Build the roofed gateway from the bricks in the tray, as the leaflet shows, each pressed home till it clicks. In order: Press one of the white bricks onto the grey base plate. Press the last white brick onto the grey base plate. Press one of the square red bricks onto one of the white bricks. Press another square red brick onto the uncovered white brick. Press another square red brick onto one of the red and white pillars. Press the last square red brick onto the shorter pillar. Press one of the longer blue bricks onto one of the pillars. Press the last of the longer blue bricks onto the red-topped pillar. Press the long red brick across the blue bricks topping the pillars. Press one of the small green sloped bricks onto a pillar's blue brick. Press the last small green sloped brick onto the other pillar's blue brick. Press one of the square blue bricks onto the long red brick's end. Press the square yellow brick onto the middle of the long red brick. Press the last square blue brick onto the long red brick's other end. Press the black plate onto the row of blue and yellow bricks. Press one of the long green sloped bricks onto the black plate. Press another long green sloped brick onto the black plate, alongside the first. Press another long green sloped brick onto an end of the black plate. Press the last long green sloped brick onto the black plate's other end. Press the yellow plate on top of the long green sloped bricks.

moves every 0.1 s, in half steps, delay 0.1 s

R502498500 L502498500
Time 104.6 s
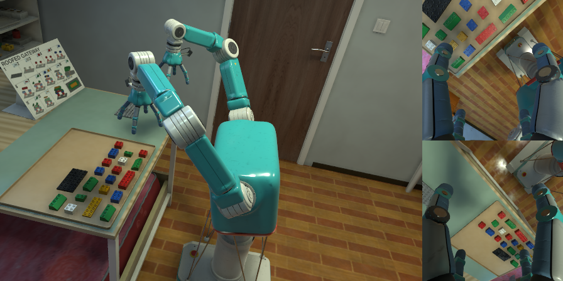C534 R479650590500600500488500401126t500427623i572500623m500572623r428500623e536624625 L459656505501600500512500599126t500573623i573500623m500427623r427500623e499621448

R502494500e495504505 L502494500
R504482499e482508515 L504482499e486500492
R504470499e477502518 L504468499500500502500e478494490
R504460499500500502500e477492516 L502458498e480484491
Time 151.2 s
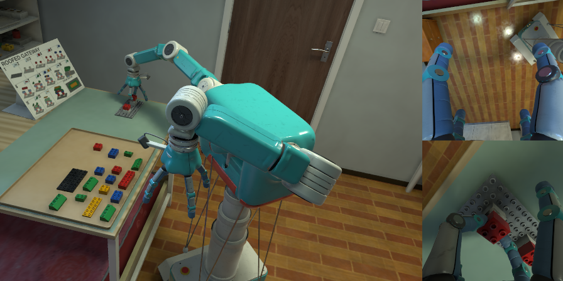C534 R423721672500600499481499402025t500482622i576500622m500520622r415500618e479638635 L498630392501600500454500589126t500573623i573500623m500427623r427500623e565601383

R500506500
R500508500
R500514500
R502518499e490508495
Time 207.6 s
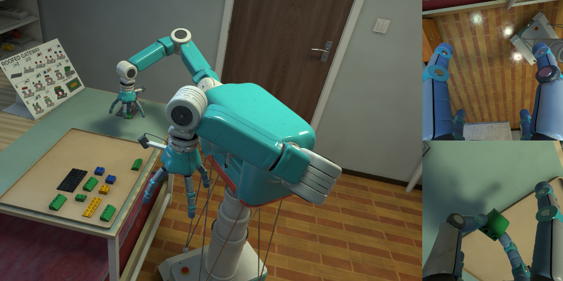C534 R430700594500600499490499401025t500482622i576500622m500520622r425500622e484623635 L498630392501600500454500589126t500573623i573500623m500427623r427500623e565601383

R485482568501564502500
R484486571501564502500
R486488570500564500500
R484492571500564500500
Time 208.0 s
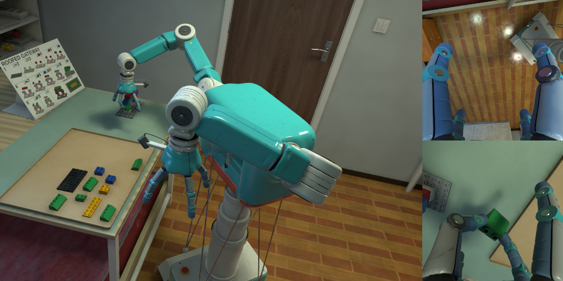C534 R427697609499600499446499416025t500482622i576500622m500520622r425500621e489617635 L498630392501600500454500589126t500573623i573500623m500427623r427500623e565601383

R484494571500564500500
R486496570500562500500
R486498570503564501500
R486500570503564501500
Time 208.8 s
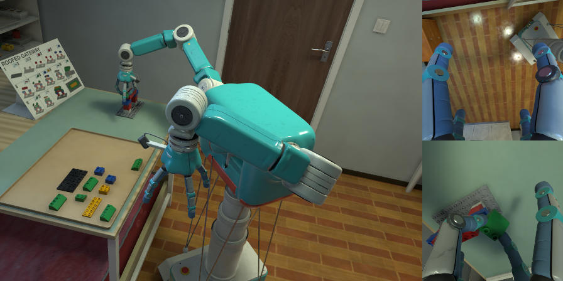C534 R420698638498600500400498496025t500482622i576500622m500520622r424500621e489618635 L498630392501600500454500589126t500573623i573500623m500427623r427500623e565601383

R493508530501536502500
R497502516503520501500
hold
R500498500500500500500
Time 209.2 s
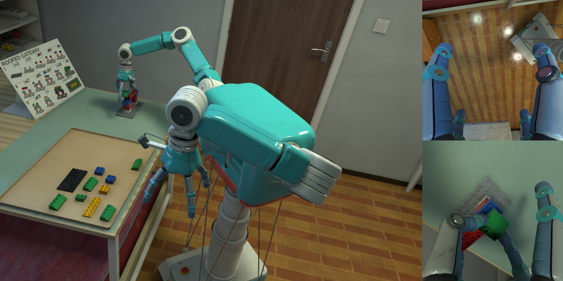C534 R418700643498600501402498519025t500482622i576500622m500520622r424500621e487621635 L498630392501600500454500589126t500573623i573500623m500427623r427500623e565601383

hold
hold
Ri507500496r494500497
Ri511500494r486500492
Ri512500493
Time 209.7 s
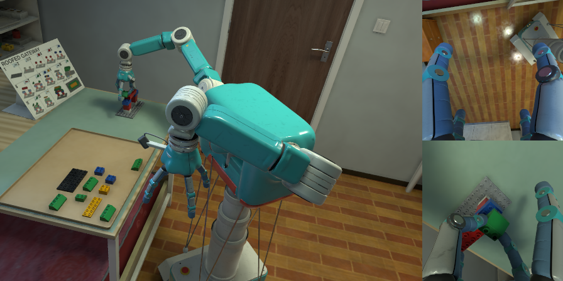C534 R418700643498600501402498519025t500482622i577500622m500520622r424500621e487621635 L498630392501600500454500589126t500573623i573500623m500427623r427500623e565601383

Ri511500493r487500491
Ri508500494r488500491
Ri506500495r491500492
Ri505500496
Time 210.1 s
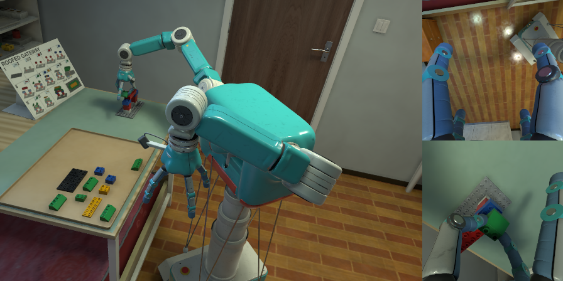C534 R418700643498600501402498519025t500482622i591500613m500520622r407500611e487621635 L498630392501600500454500589126t500573623i573500623m500427623r427500623e565601383

hold
hold
R506512504497502499500
R508526506495502498500
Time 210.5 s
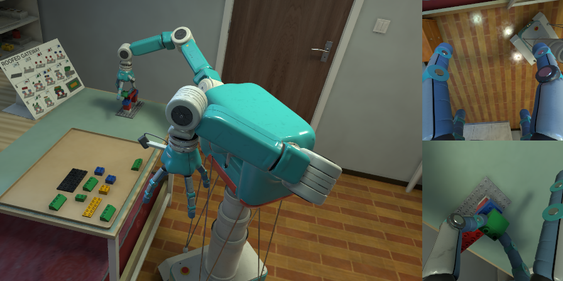C534 R418700643498600501402498519025t500482622i594500610m500520622r405500609e487621635 L498630392501600500454500589126t500573623i573500623m500427623r427500623e565601383

R506526504
R503514501
R502504499
hold
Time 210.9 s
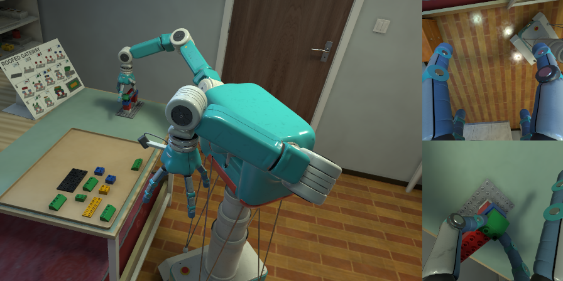C534 R419705644499600498402500520025t500482622i595500610m500520622r405500609e486623635 L498630392501600500454500589126t500573623i573500623m500427623r427500623e565601383

hold
hold
R501500502
R501502504
R501502504
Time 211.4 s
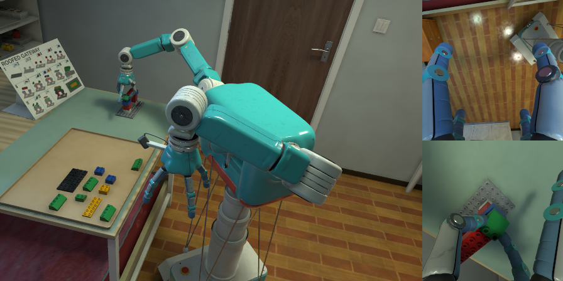C534 R419705644499600499402500520025t500482622i595500610m500520622r405500609e486623636 L498630392501600500454500589126t500573623i573500623m500427623r427500623e565601383

R501500504
R503502501
R502504499
R500510500
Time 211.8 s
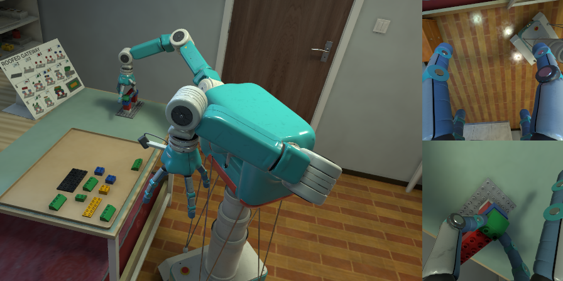C534 R419706644499600498402500520025t500482622i595500610m500520622r405500609e486623636 L498630392501600500454500589126t500573623i573500623m500427623r427500623e565601383

R501514502
R503518501
R501524502
R501524502501500497500
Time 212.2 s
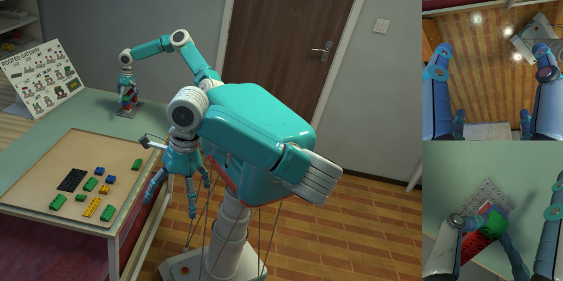C534 R419707644499600499402499520025t500482622i595500610m500520622r405500609e485624636 L499630392501600500454500589126t500573623i573500623m500427623r427500623e565601383

Ri504500496
hold
Ri504500496
Ri504500495
R503514501
R503504501t500519490i504500496
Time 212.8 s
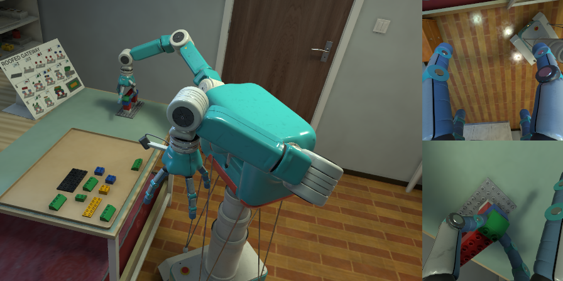C534 R419707644499600500402499520025t500481622i597500608m500519621r405500609e485625636 L499630392501600500454500589126t500573623i573500623m500427623r427500623e565601383

R503500501
R503496501
R502496499
R500494500
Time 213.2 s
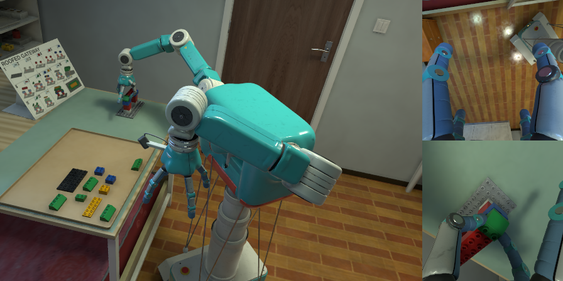C534 R419707644500600499402500520025t500481623i600500605m500519621r405500609e485624636 L498630392501600500454500589126t500573623i573500623m500427623r427500623e565601383

hold
hold
hold
R501496502499500496500
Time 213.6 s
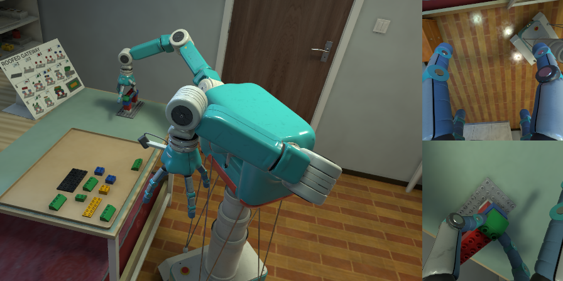C534 R419706644500600499402500520025t500480623i601500604m500519621r405500609e485624636 L498630392501600500454500589126t500573623i573500623m500427623r427500623e565601383

R501496502497498492500
R501500502
R502506499499500498500
R502510499
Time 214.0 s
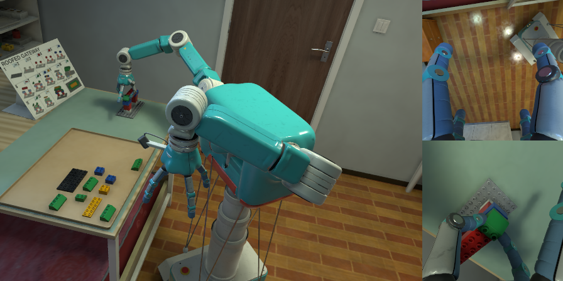C534 R419706645503600498402503519025t500480623i601500604m500519621r405500609e484626636 L498630392501600500454500589126t500573623i573500623m500427623r427500623e565601383

R503514501
R503520501
R502524499
R503520501
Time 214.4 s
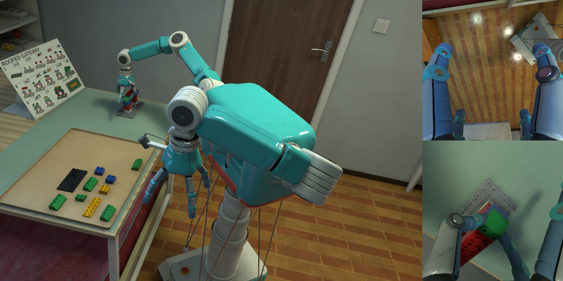C534 R419708644503600498402503519025t500480623i601500604m500519621r405500609e484627636 L499630392501600500454500589126t500573623i573500623m500427623r427500623e565601383

R503520501
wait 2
R503514501t500511495m500483492r499500499
R503508501t500501500m500499500r499500500
R503502501t500499500m500501500r499500500
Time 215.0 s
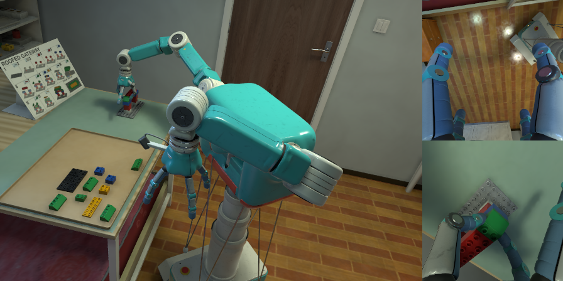C534 R419708645503600498402503519026t500479623i601500604m500518621r405500609e484627636 L499630392501600500454500589126t500573623i573500623m500427623r427500623e565601383

R503496501t500498500m500503500r501500500
R503476501t500497499m500503500r502500501
R502456495t500492500i499500501m500508501r500500499
R500446470t500484500i497500503m500518501r499500499
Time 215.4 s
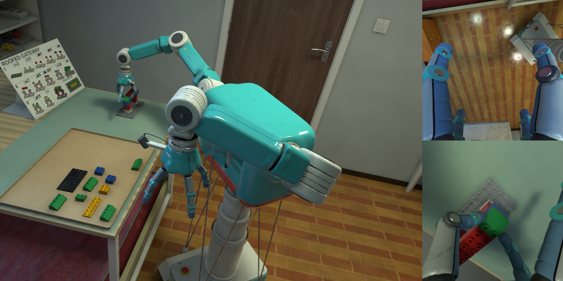C534 R419705645503600498402504519033t500476623i601500604m500522621r406500609e484626636 L498630392501600500454500589126t500573623i573500623m500427623r427500623e565601383

R496450440t500482501i497500503m500520502r498500499
R494468407500498500500t500487500i497500503r498500499
R493484380
R493496367m500504500
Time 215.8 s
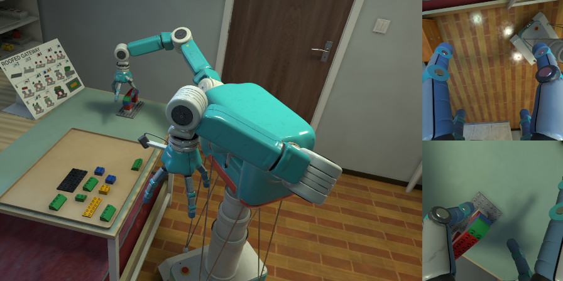C534 R418697629503600498402503518070t500458623i598500607m500541623r404500608e486621635 L498630392501600500454500589126t500573623i573500623m500427623r427500623e565601383

R493500367500498500500i499500501
R493502367
R493504369501498502500e452548485
R493508369
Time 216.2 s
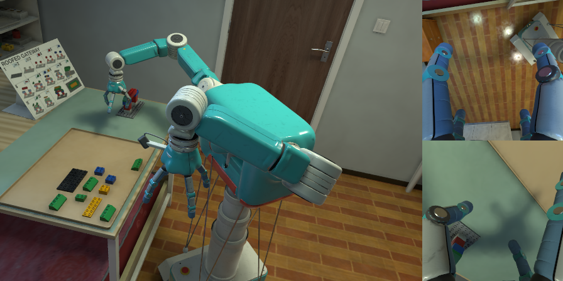C534 R417697600503600499402503517073t500457623i597500608m500543623r404500608e480628634 L498630392501600500454500589126t500573623i573500623m500427623r427500623e565601383

R493508369
R495512368498498501500
R495510367
R493510369501498502500
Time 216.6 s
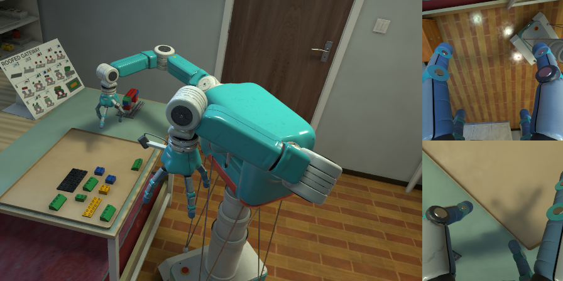C534 R415700572502600499401502516073t500457623i597500608m500543623r404500608e467641626 L498630392501600500454500589126t500573623i573500623m500427623r427500623e566601383

R493510369501498502500
R493512369e441538408
R493512369
R494510371501498502500
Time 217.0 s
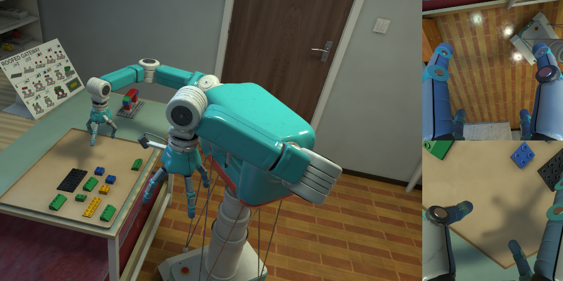C534 R414702543502600499401502515073t500457623i597500608m500543623r404500608e453652608 L498630392501600500454500589126t500573623i573500623m500427623r427500623e566601383

R495510368
R495510368499498503500
R493510369499498503500
R494512371499498503500
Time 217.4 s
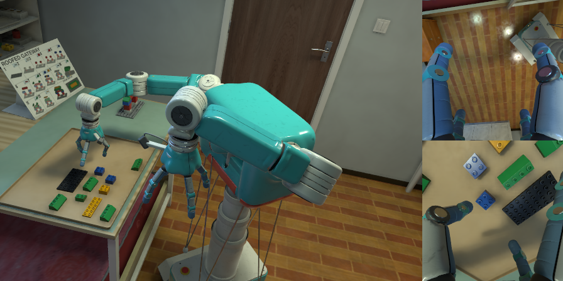C534 R412705515501600500401501514073t500457623i597500608m500543623r404500608e444657583 L498630392501600500454500589126t500573623i573500623m500427623r427500623e566601383

R494514371
R495518386501498502500
R497522404501496502500
R497522429
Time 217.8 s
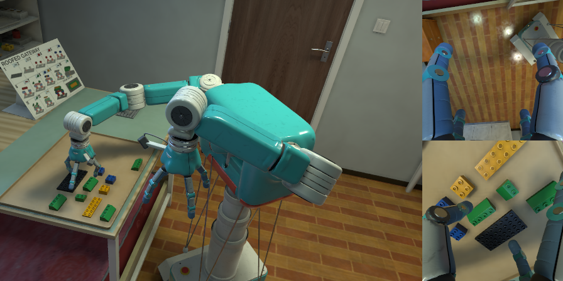C534 R411709489501600500401501513073t500457623i597500608m500543623r404500608e444659556 L498630392501600500454500589126t500573623i573500623m500427623r427500623e566601383

R498518452
R500510477499500503500
hold
hold
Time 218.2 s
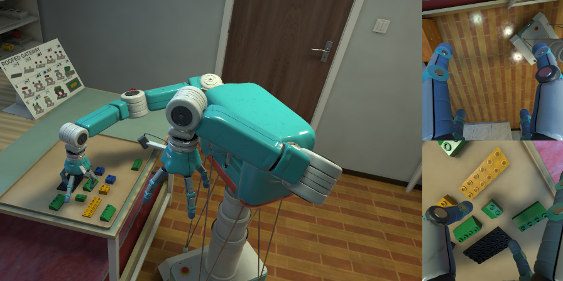C534 R410713480500600500401500512073t500457623i597500608m500543623r404500608e448659542 L498630392501600500454500589126t500573623i573500623m500427623r427500623e566601383

hold
R501528502t500504500m500496500
R503556501500502500500t500512500m500488500
R503560501t500512500m500488500e508526493
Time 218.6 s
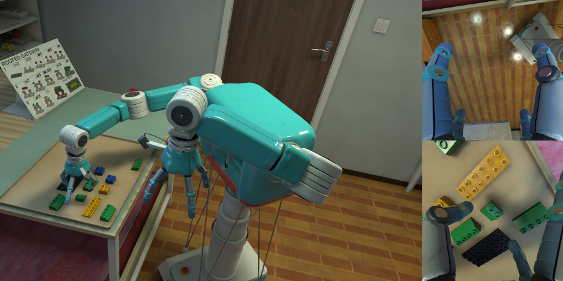C534 R410717480500600500401500512070t500459623i597500608m500542623r404500608e448661542 L498630392501600500454500589126t500573623i573500623m500427623r427500623e566601383

R503544501t500512500m500488500e505516496
R503526501t500512500m500488500
R503514501t500512500m500488500
Rt500512500m500487500
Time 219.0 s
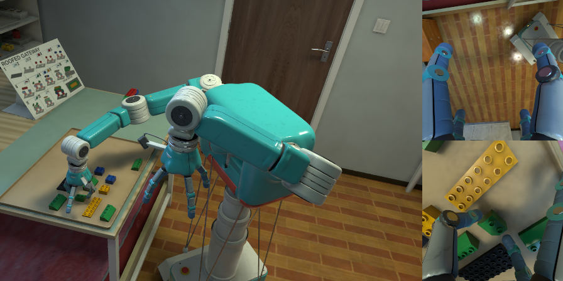C534 R411726480500600500401500513039t500474623i597500608m500527623r404500608e450665541 L498630392501600500454500589126t500573623i573500623m500427623r427500623e565601383

Rt500504499m500494498
Rt500511494i498500502m500483492r502500502
Rt500519489i495500504m500472483r504500503
R503494501t500524486i495500505m500468479r505500504
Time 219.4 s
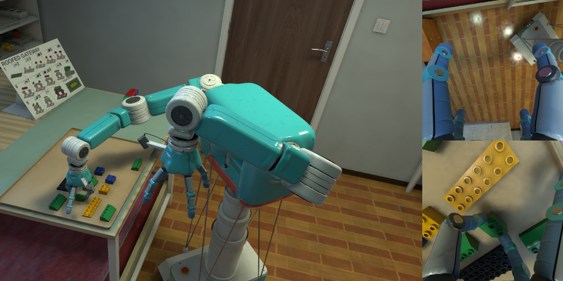C534 R411727480500600500401500513027t500481623i596500609m500521623r405500609e450665541 L498630392501600500454500589126t500573623i573500623m500427623r427500623e565601383

R503472501i495500504r505500504
R502448506i495500504m500468479r505500504
R503436535i494500505r505500504
R505438570i496500503r506500504
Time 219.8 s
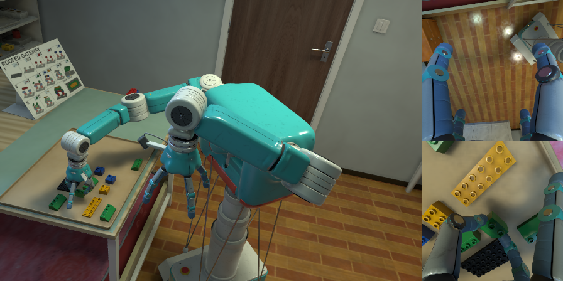C534 R411720481500600500401500513025t500482622i588500615m500520622r411500614e449663542 L498630392501600500454500589126t500573623i573500623m500427623r427500623e565601383

R508454603r506500504
R512472623499502498500r506500503
R513480631r506500503e495494635
R512482633r506500503e505482632
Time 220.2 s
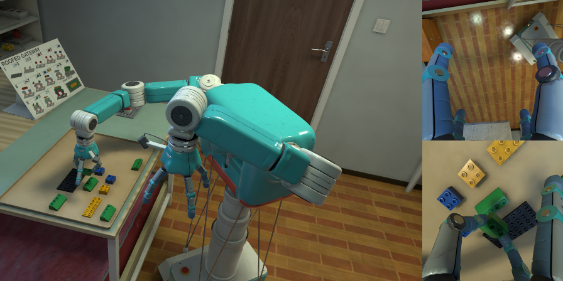C534 R412712504499600499401499514025t500482622i585500617m500520622r418500618e444661566 L498630392501600500454500589126t500573623i573500623m500427623r427500623e565601383

R512482633e518484627
R514482633501500497500e526480618
R513480631i499500500r503500502
R511482631499502498500
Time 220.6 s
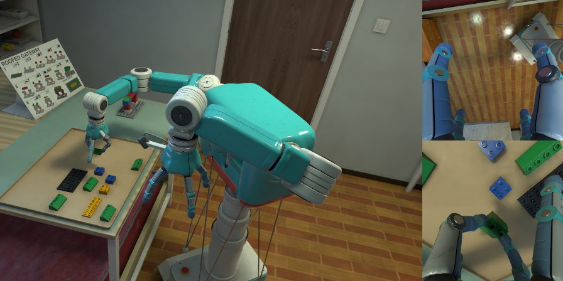C534 R415708532500600500401500514025t500482622i585500617m500520622r422500620e447657594 L498630392501600500454500589126t500573623i573500623m500427623r427500623e565601383

R511482631
R511482631i496500502r502500501
R511482631i494500503
R512482633502502499500
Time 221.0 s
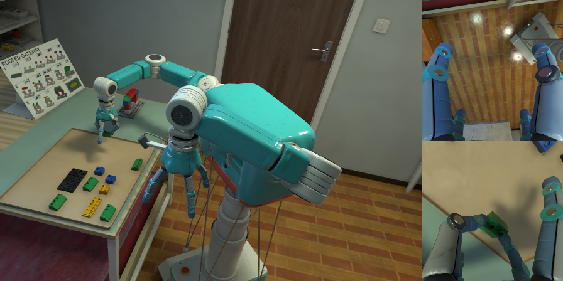C534 R417705561500600499401500514025t500482622i582500619m500520622r424500622e458649617 L498630392501600500454500589126t500573623i573500623m500427623r427500623e565601383

R511482631i495500502
R510480630
R512480633
R512482633500502500500
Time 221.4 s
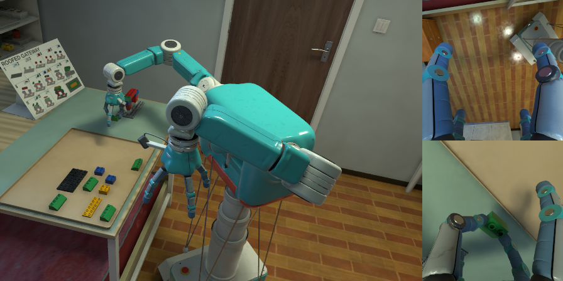C534 R419702589500600500401500515025t500482622i576500621m500520622r425500622e474636631 L498630392501600500454500589126t500573623i573500623m500427623r427500623e565601383

R511482631
R512482633
R511482631
R511484631
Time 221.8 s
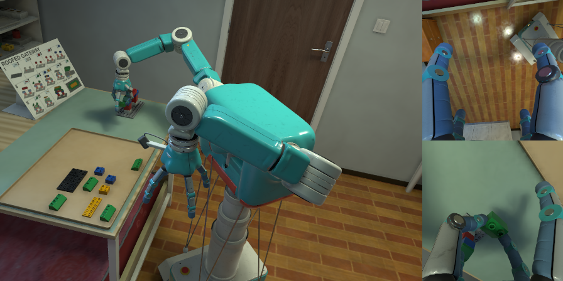C534 R421698618500600500401500516025t500482622i576500621m500520622r425500622e486621635 L498630392501600500454500589126t500573623i573500623m500427623r427500623e565601383

R512488633502502499500
R512492635
R512494633
R510496630
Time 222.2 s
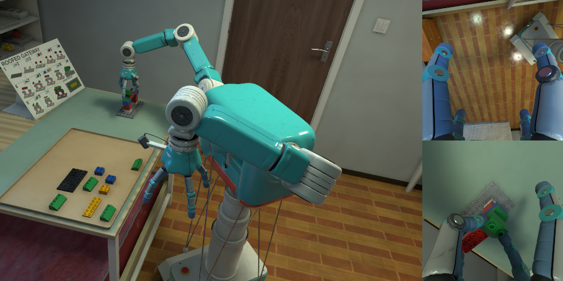C534 R423697646501600500401501517025t500482622i576500621m500520622r425500622e490617635 L498630392501600500454500589126t500573623i573500623m500427623r427500623e565601383

R510504617
R510508604
R509510582
R505510559500502500500
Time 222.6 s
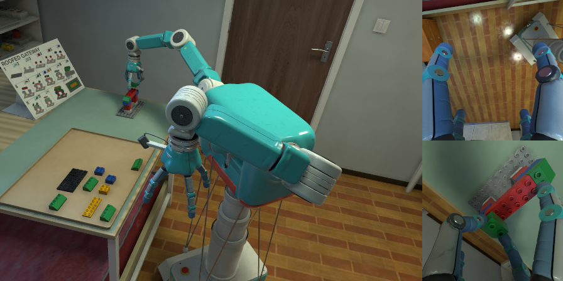C534 R425698670501600500401501517025t500482622i576500621m500520622r425500622e486624636 L498630392501600500454500589126t500573623i573500623m500427623r427500623e565601383

R504508530
R501502510502500499500
hold
hold
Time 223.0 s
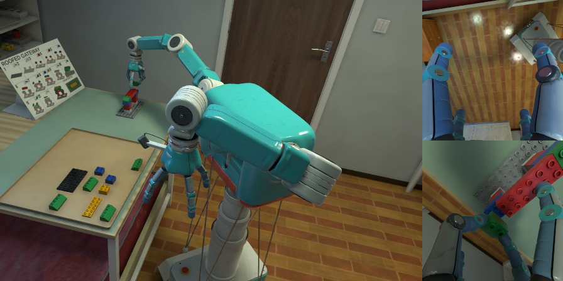C534 R426700676501600500402501517025t500482622i576500621m500520622r425500622e484630636 L498630392501600500454500589126t500573623i573500623m500427623r427500623e565601383

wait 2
Ri512500493r488500493
Ri514500492r486500492
Ri513500492r487500492
Ri513500491r488500491
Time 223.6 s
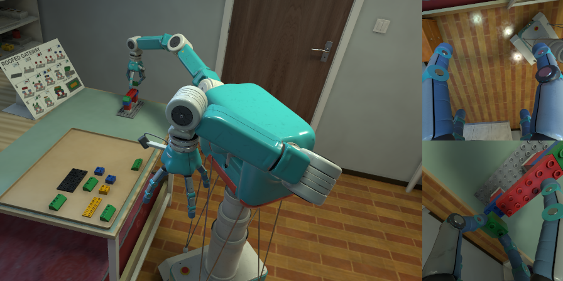C534 R426700676501600500402501517025t500482622i584500617m500520622r417500618e484629636 L498630392501600500454500589126t500573623i573500623m500427623r427500623e565601383

Ri510500491r490500492
Rr491500493
Ri503500496
Ri505500495
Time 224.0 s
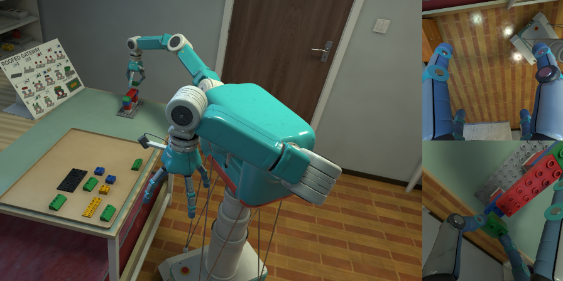C534 R426700676501600500402501517025t500482622i596500608m500520622r404500608e484629636 L498630392501600500454500589126t500573623i573500623m500427623r427500623e565601383

hold
R500498500498500501500
hold
hold
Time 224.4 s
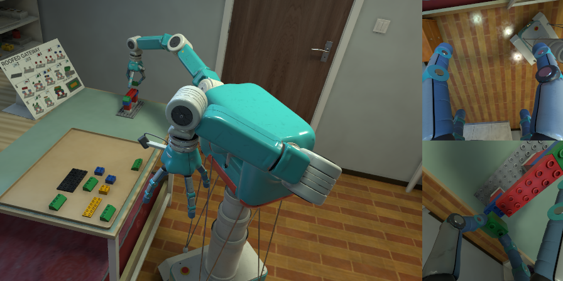C534 R425699676501600500402501517025t500482622i600500605m500520622r401500606e484630636 L498630392501600500454500589126t500573623i573500623m500427623r427500623e565601383

R500516500
R499532498501500502500
R499532498
R500518500
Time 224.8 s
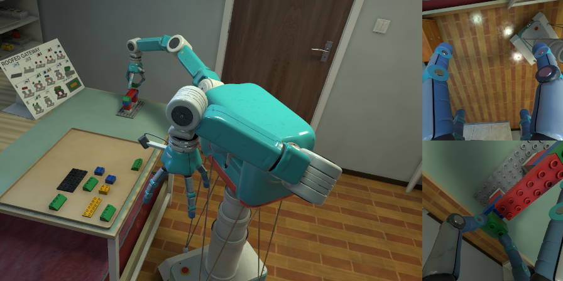C534 R425703676500600500402500517025t500482622i601500604m500520622r401500606e483631637 L498630392501600500454500589126t500573623i573500623m500427623r427500623e565601383

hold
hold
hold
R501500497498498501500
